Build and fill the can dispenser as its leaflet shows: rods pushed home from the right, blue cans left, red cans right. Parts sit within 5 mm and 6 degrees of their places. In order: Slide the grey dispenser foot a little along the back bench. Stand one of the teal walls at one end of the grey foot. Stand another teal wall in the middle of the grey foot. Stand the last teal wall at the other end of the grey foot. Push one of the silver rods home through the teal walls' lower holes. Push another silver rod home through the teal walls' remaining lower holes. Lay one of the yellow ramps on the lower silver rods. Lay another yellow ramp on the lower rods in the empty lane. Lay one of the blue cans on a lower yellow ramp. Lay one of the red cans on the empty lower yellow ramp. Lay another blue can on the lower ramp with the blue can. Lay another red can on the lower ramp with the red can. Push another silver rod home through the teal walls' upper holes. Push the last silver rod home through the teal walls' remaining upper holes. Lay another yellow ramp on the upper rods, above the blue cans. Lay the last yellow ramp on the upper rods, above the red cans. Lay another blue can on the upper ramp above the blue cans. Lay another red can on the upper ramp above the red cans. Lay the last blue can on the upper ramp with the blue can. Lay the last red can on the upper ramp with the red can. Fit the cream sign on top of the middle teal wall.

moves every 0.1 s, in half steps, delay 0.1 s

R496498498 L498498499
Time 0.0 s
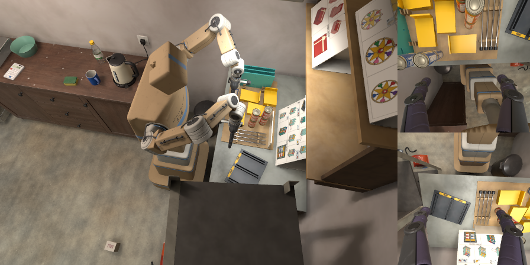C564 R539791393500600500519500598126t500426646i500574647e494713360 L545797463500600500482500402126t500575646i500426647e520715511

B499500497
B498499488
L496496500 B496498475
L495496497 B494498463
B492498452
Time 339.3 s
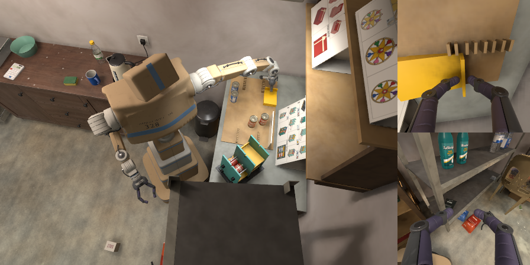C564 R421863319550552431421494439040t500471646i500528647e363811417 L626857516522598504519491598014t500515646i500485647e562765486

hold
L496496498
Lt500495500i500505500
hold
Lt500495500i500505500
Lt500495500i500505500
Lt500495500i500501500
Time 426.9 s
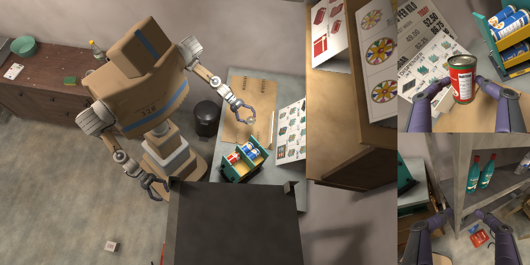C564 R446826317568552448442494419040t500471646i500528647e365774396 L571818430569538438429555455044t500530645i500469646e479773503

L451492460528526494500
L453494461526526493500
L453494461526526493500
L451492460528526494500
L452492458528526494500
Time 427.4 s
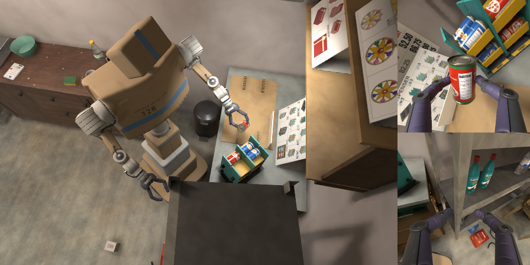C564 R446826317568552448442494419040t500471646i500528647e365774396 L558818419557550434427567487044t500530645i500469646e480771505

L453492459527524496500
L455490460527524496500
L455490460529524496500
L457490461530522497500
L458488459532520498500
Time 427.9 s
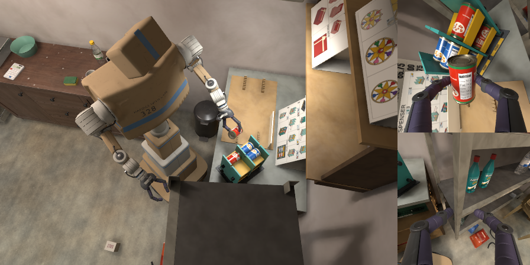C564 R446826317568552448442494419040t500471646i500528647e365774396 L546817409545565438431569522044t500530645i500469646e484773503

L460490460532520498500
L462490456531520496500e526522448
L463490453530520495500e546516449
L462494447528520494500e593504453
L462498447526522488500e641484445
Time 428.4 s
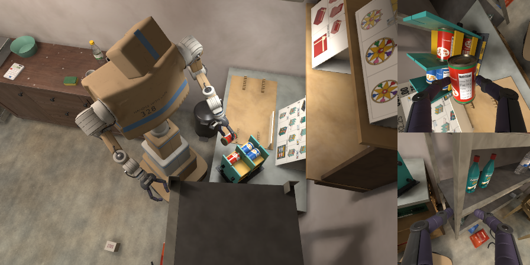C564 R446826317568552448442494419040t500471646i500528647e365774396 L536815397538579451440561552044t500530645i500469646e491778491

L467504454521520486500e652466437
L472508462515518483500e631456429
L479508470510514485500e586464436
L482504478505510489500e547476454
L487498491503506495500
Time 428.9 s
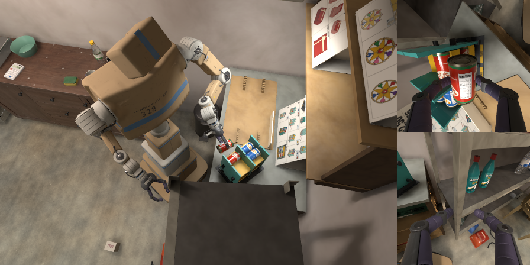C564 R447826317568552448442494419040t500471646i500528647e365773396 L531818387542580457457559569044t500530645i500469646e525770475

L492496498
hold
hold
hold
hold
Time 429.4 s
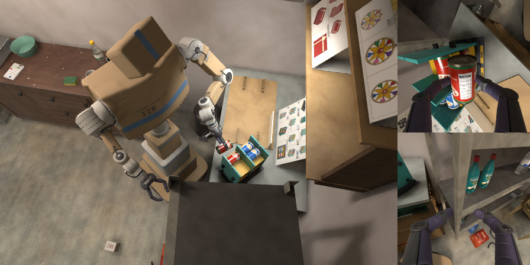C564 R446826317568552448442494419040t500471646i500528647e365773396 L530818386542580457460559570044t500530645i500469646e528768472

L503496495500498500500
L508498488501496498500
L513496484
L515494483
L513492487500498500500
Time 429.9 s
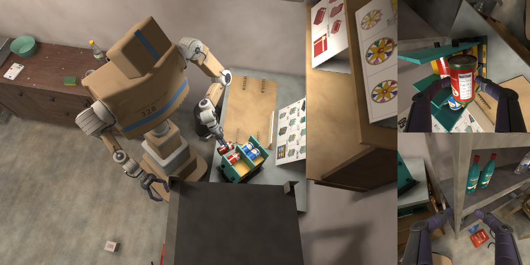C564 R446826317568552448442494419040t500471646i500528647e365773396 L532818383543580458459559570044t500530645i500469646e526770470

L513490488500496500500
L511490483500492500500
L512490477498490499500
L515490470498488499500
L518492464500488500500
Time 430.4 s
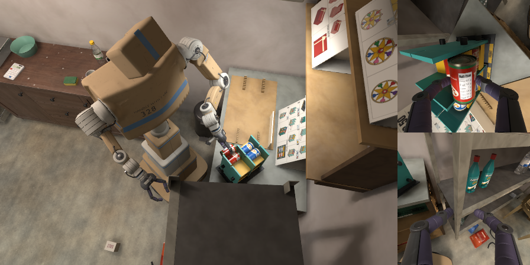C564 R446826317568552448442494419040t500471646i500528647e365773396 L536816378546580461455559567044t500530645i500469646e523772466

L521496463
L522498464499498497500
L523504467
L522506469496500498500
L519506476493500496500
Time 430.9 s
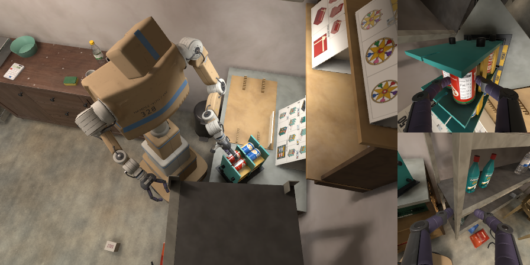C564 R446826317568552448442494419040t500471646i500528647e365773396 L542817369548580463452559565044t500530645i500469646e519774457

L515506479490500493500
L511506483489502490500
L512506486488500492500
L511506487490500493500
L508504488492500494500
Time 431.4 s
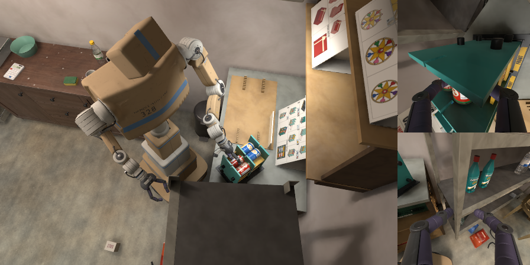C564 R446826317568552448442494419040t500471646i500528647e365773396 L547820363552573457455567559044t500530645i500469646e517774455

L503500495
L500498500
hold
hold
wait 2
L498498504
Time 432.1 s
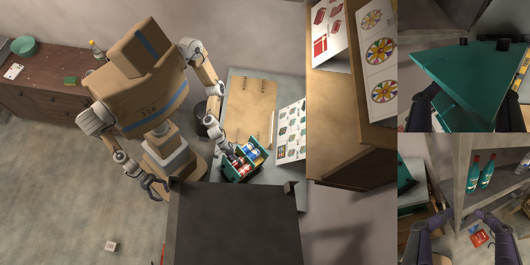C564 R446826317568552448442494419040t500471646i500528647e365773396 L548821361554571455457569558044t500530645i500469646e517774454

hold
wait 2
L499498502t500483495i500525493
Lt500501500i500501500
Lt500502500i500498500
L499498502t500504500i500496500
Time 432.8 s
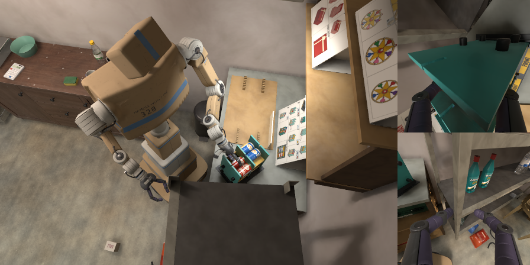C564 R446826317568552448442494419040t500471646i500528647e365773396 L548821362554571455457569558046t500531646i500468647e517774454

hold
Li500498500
Lt500503500
Lt500503500
L495490506t500503500
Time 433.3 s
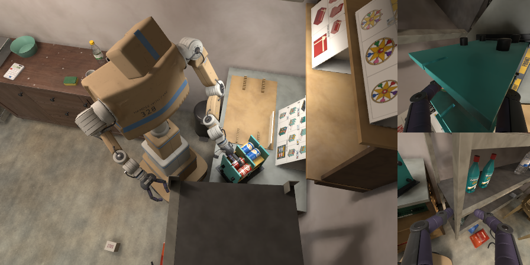C564 R446826317568552448442494419040t500471646i500528647e365773396 L548820362554571455457569558052t500534645i500465646e517774454

L484474514
L474460525
L467452535
L462450544t500499500
L464458549500500500500
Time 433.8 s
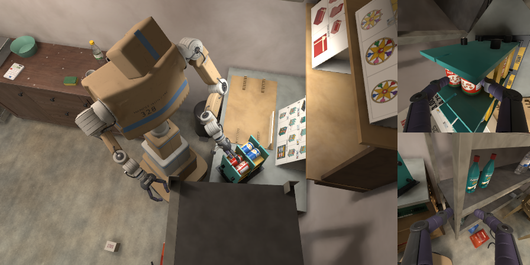C564 R446826317568552448442494419040t500471646i500528647e365773396 L543813366554571454457570558055t500537646i500465646e522772456

L471468548
L479478541
L488486528t500501500
hold
hold
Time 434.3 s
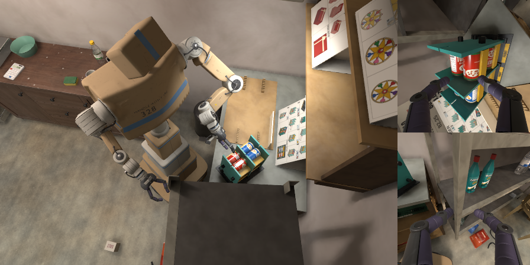C564 R446826317568552448442494419040t500471646i500528647e365773396 L537806377554570454458570557055t500536646i500465646e540755451

hold
hold
hold
L496506525500508500500t500494500i500506500
L496518552499516502500t500488500i500512500
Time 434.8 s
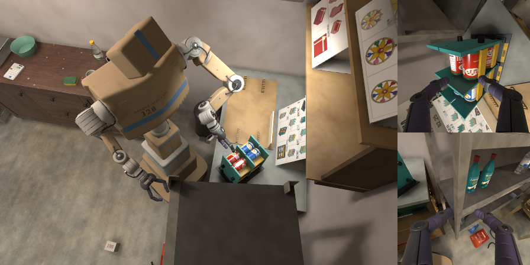C564 R446826317568552448442494419040t500471646i500528647e365773396 L536806377554571454457570558055t500536646i500465646e540755450

L499526578501522503500t500489500i500512500
L504526596502526501500t500489500i500512500
L507522606507532499500t500497500i500505499
L508520609513534502500t500487496i500519493
L511518608519534503500t500497500i500505499
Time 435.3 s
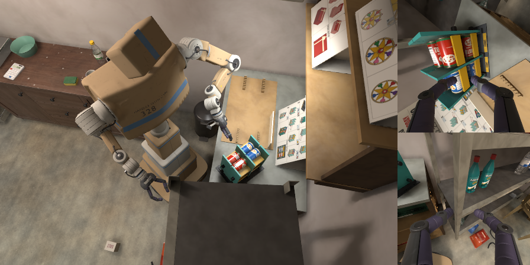C564 R446826317568552448442494419040t500471646i500528647e365773396 L538813399542573447471566569025t500522645i500480646e538756486

L512518609523534503500t500488496i500517494
L513514607525532504500t500503502i500494503
L513514607524530505500i500493503
L513514607526530506500i500490504
L513514603526530506500
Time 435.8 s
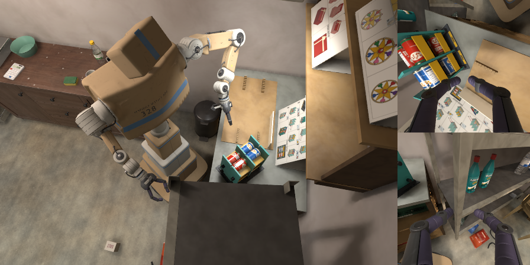C564 R447826317568552448442494419040t500471646i500528647e365773396 L541818427526584453492551586016t500518645i500485645e542732507

L512514600523532507500
L511516599522532509500
L506518599520530510500
L504518596519532512500
L502520595519534512500
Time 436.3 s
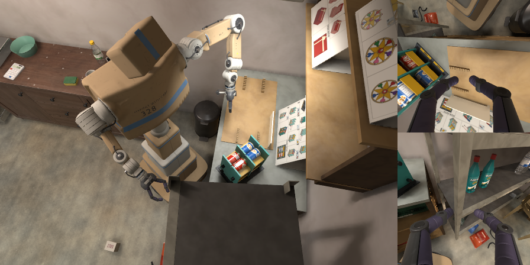C564 R447826317568552448442494419040t500471646i500528647e365773396 L544823453508593465515533593019t500519646i500482646e539716515

L500518594517534511500
L496518592515532510500
L496516594516532508500
L496514592515534505500
L494512593517536506500
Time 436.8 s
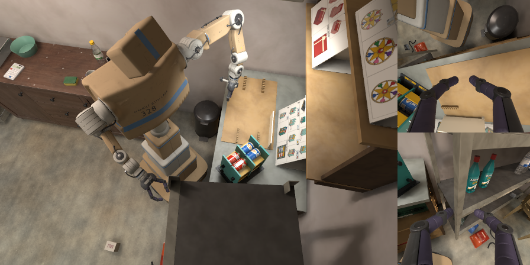C564 R447826317568552448442494419040t500471646i500528647e365774396 L544828478491597479541523589020t500519646i500482646e538711517

L494510593518536504500
L493506590517534502500
L493504586515530501500
L496500576513526500500
L497500559512520499500
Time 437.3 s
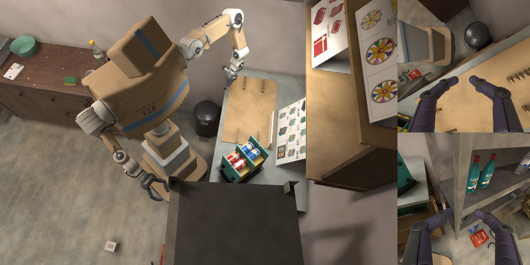C564 R446826317568552448442494419040t500471646i500528647e365774396 L542831503484599497565513575020t500519646i500482646e537710518

L497498541510514498500
L496498521
hold
hold
hold
hold
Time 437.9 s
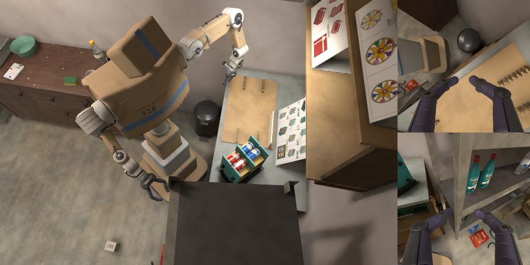C564 R446826317568552448442494419040t500471646i500528647e365774396 L542831511485599503571509570020t500519646i500482646e537709518

hold
L497498496
hold
L497496496
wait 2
B500500499
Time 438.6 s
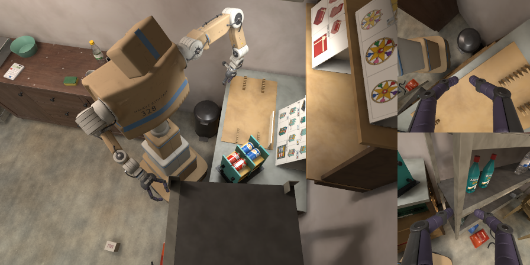C564 R446826317568552448442494419040t500471646i500528647e365774396 L542831510485599503571509570020t500519646i500482646e537709518

B501501493
B502501483
B503502470
B504502458
B506503447
